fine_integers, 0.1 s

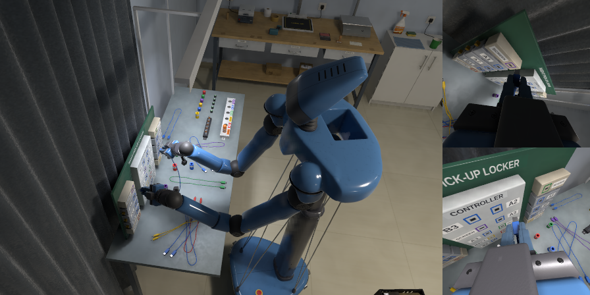R 638 -368 359, 55 -58 -59, -61 -77 19, 15. L 725 -57 405, 63 -63 -45, -7 -62 78, 15. Base. Camera 547 936 1686, -13 -69 -71, -99 13 5
63821,-36800,35876,23603,-7017,10755,1472,72489,-5715,40534,21190,2869,7876,1471,0,0,0

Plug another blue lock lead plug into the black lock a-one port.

65923,-34292,32799,25290,-5706,11343,0,73097,-8571,37788,23750,876,9471,0,-8,-1,1
